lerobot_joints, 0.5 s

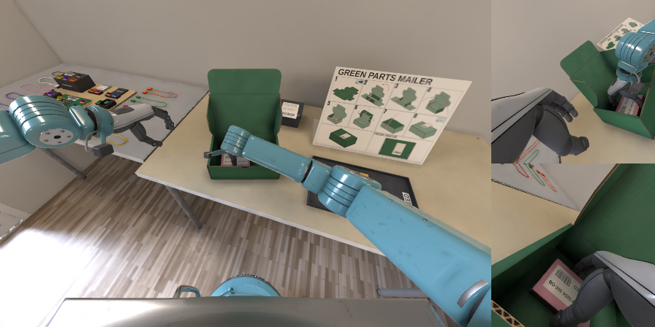R joints 64 1 -70 74 18 -80 66, 573 41 820, 0 0 -100, 100 1 0, 83, tips 15 -3 124, 21 94 125, 4 95 125. L joints 90 76 -86 122 64 -32 31, 521 240 993, 26 -24 -93, -83 44 -35, 42, tips 15 -19 124, 21 -75 125, 4 -75 125. Torso joints 271. Base. Head 0 52. Camera 158 0 1318, 62 0 -79, 0 -100 0
{"right_j1.pos": 64.0, "right_j2.pos": 0.9, "right_j3.pos": -69.9, "right_j4.pos": 74.1, "right_j5.pos": 17.5, "right_j6.pos": -79.7, "right_j7.pos": 65.7, "right_grip.pos": 86, "right_thumb_x.pos": 15.0, "right_thumb_y.pos": -2.9, "right_thumb_z.pos": 124.3, "right_index_x.pos": 21.3, "right_index_y.pos": 94.3, "right_index_z.pos": 125.3, "right_middle_x.pos": 4.2, "right_middle_y.pos": 95.2, "right_middle_z.pos": 125.4, "left_j1.pos": 89.5, "left_j2.pos": 75.8, "left_j3.pos": -85.6, "left_j4.pos": 121.7, "left_j5.pos": 64.2, "left_j6.pos": -32.2, "left_j7.pos": 31.4, "left_grip.pos": 43, "left_thumb_x.pos": 15.0, "left_thumb_y.pos": -18.5, "left_thumb_z.pos": 124.2, "left_index_x.pos": 21.1, "left_index_y.pos": -75.1, "left_index_z.pos": 125.3, "left_middle_x.pos": 4.1, "left_middle_y.pos": -75.1, "left_middle_z.pos": 125.3, "t1.pos": 270.6, "forward.pos": 0.0, "left.pos": 0.0, "turn_left.pos": 0.0, "pan.pos": 0.1, "tilt.pos": 51.8}

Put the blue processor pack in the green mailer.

{"right_j1.pos": 66.1, "right_j2.pos": 1.3, "right_j3.pos": -68.0, "right_j4.pos": 77.8, "right_j5.pos": 19.2, "right_j6.pos": -84.4, "right_j7.pos": 64.6, "right_grip.pos": 93, "right_thumb_x.pos": 15.1, "right_thumb_y.pos": -5.6, "right_thumb_z.pos": 124.3, "right_index_x.pos": 21.2, "right_index_y.pos": 98.4, "right_index_z.pos": 125.2, "right_middle_x.pos": 4.2, "right_middle_y.pos": 99.0, "right_middle_z.pos": 125.3, "left_j1.pos": 89.5, "left_j2.pos": 75.8, "left_j3.pos": -85.6, "left_j4.pos": 121.7, "left_j5.pos": 64.1, "left_j6.pos": -32.2, "left_j7.pos": 31.4, "left_grip.pos": 43, "left_thumb_x.pos": 15.1, "left_thumb_y.pos": -18.4, "left_thumb_z.pos": 124.2, "left_index_x.pos": 21.1, "left_index_y.pos": -74.7, "left_index_z.pos": 125.3, "left_middle_x.pos": 4.1, "left_middle_y.pos": -75.3, "left_middle_z.pos": 125.3, "t1.pos": 270.6, "forward.pos": 0.0, "left.pos": 0.1, "turn_left.pos": 0.0, "pan.pos": 0.1, "tilt.pos": 51.8}
